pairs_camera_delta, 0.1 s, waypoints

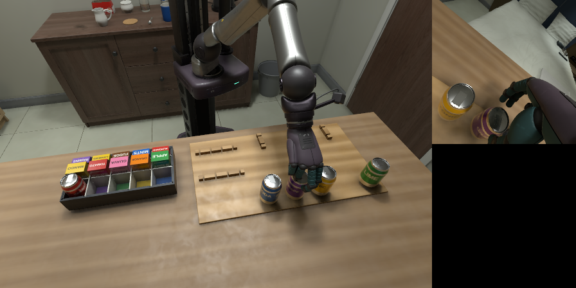R 225 80 615, 3 67 74, 17 73 -66, 55, tips 15 12 124, 23 82 126, 6 82 126, -10 40 66, -22 39 60. Base. Camera 623, -3 -67 -74

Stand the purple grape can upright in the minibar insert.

position x=+0 y=+6 z=+7 rotation rx=-0.1 ry=+0.4 rz=+0.3 grip=-11 thumb thumb_x=+0 thumb_y=+5 thumb_z=+0 index index_x=+0 index_y=-7 index_z=+0 middle middle_x=+0 middle_y=-8 middle_z=-1 ring ring_x=+0 ring_y=+0 ring_z=-1 little little_x=+0 little_y=+0 little_z=+0 | base forward=+0 left=+0 turn_left=+0.0
